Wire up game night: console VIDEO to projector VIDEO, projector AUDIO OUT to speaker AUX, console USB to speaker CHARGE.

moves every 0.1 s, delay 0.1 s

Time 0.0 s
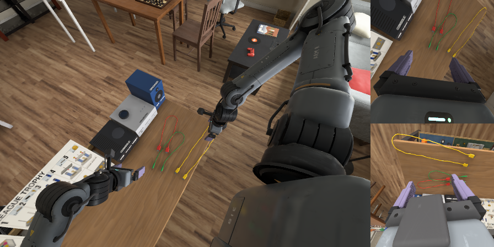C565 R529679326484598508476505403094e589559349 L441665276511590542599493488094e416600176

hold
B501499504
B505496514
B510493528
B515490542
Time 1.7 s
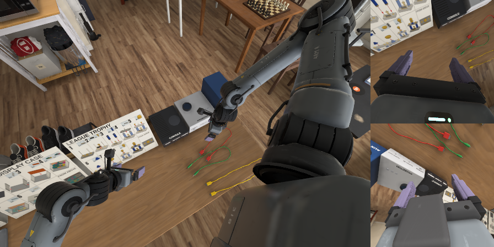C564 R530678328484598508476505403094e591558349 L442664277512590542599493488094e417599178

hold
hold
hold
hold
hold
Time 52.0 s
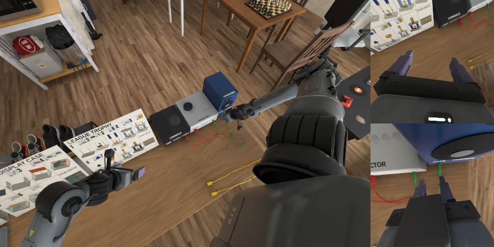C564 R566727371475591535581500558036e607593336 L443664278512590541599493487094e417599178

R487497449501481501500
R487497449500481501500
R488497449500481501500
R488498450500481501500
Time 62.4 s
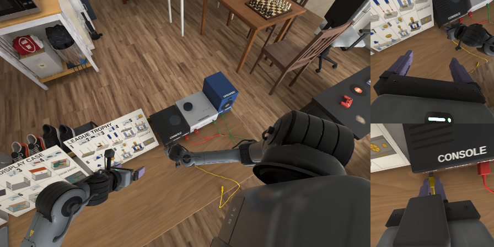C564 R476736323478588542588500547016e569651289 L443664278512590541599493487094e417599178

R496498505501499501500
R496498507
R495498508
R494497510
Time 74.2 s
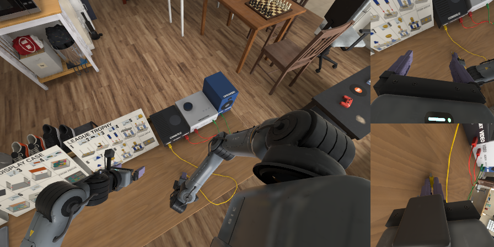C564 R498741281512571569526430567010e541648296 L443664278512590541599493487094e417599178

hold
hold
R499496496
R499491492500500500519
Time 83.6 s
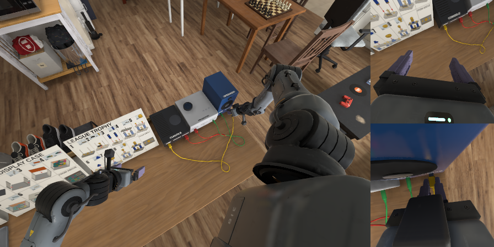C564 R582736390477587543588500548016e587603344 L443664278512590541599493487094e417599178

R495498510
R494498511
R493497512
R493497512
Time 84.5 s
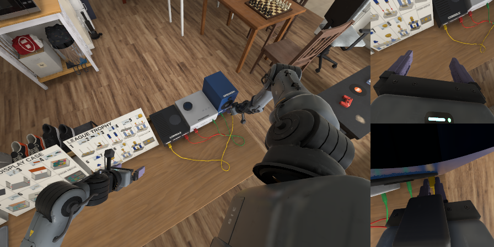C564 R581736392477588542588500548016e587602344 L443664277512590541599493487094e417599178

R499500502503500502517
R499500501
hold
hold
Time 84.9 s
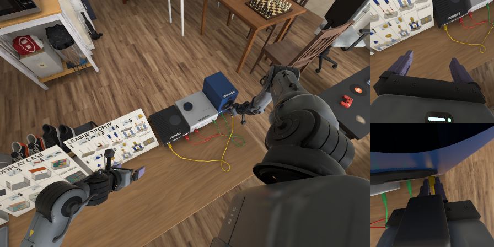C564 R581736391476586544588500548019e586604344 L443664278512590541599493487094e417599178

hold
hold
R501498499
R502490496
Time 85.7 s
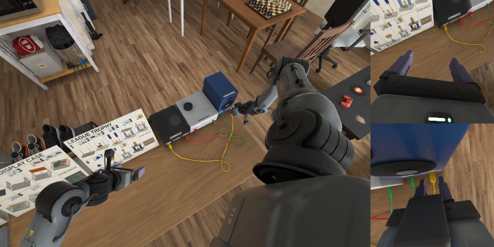C564 R583728387476586544588500547038e591594346 L443664278512590542599493487094e417599178

R517468469499500500540
R517470469499500500527
R515473473
R511479479
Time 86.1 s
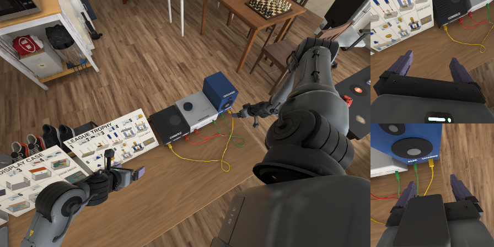C564 R590714375477587544588500547094e599579345 L443664278512590542599493487094e417599178

R508486485
R504494493
R501499498
R500500500
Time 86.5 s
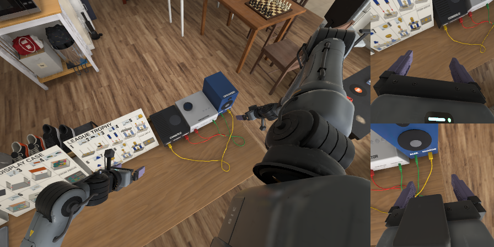C564 R594707368477587544588500547094e601572344 L443664278512590541599493487094e417599178

hold
hold
hold
hold
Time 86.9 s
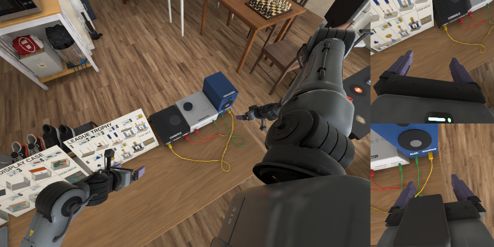C564 R594707368476587544588500547094e601573344 L443664278512590541599493487094e417599178

hold
hold
hold
hold
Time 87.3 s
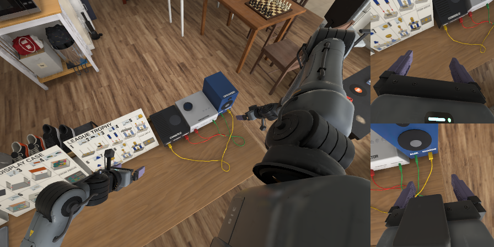C564 R594707368476587544588500547094e601573344 L443664278512590541599493487094e417599178

done
